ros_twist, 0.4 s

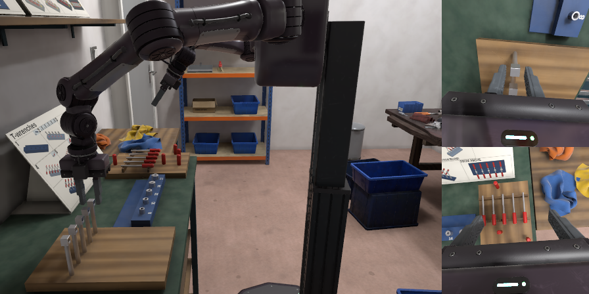R 544 -233 275, 56 10 -82, 18 -98 0, 110. L 542 336 128, -1 0 -100, -98 -17 1, 31. Base. Camera 71 1086 568, 15 -93 -34, -99 -16 -1

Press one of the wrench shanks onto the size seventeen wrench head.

right_twist: {linear: {x: 0.000, y: 0.000, z: 0.000}, angular: {x: 0.00, y: 0.00, z: 0.00}}
right_gripper: {position: 0.110}
left_twist: {linear: {x: 0.001, y: 0.000, z: -0.034}, angular: {x: -0.01, y: -0.01, z: 0.00}}
left_gripper: {position: 0.031}
cmd_vel: {linear: {x: 0.000, y: 0.000}, angular: {z: 0.000}}
